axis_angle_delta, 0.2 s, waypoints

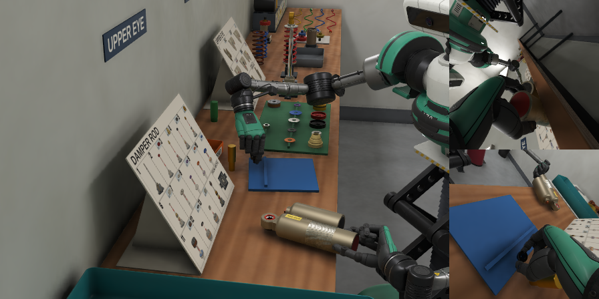R 546 -236 40, 0 0 -100, 0 100 0, 6, tips 15 32 124, 16 62 124, 6 44 64, -10 40 58, -21 40 52. L 521 238 31, 63 -78 0, 78 63 3, 49, tips 15 -14 124, 24 -78 125, 6 -77 126, -10 -43 56, -22 -42 51. Base. Camera 1161 1252 767, -30 -87 -40, -94 33 0

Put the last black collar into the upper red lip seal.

right position: 1.0 3.1 1.4; rotation: 0.00 0.02 -1.00 2.9; gripper: 0.0; thumb: 0.1 1.2 -0.4; index: 0.2 -1.0 -0.3; middle: 0.0 0.1 -0.2; ring: 0.0 0.0 0.0; little: 0.0 0.0 0.0
left position: -0.1 0.0 -0.1; rotation: 0.59 -0.49 -0.64 1.0; gripper: 3.4; thumb: 0.1 -4.4 -1.4; index: -0.3 2.3 -0.5; middle: 0.0 1.9 -0.6; ring: 0.0 0.0 0.0; little: 0.0 0.0 0.0
base: 0.0 0.0 0.0
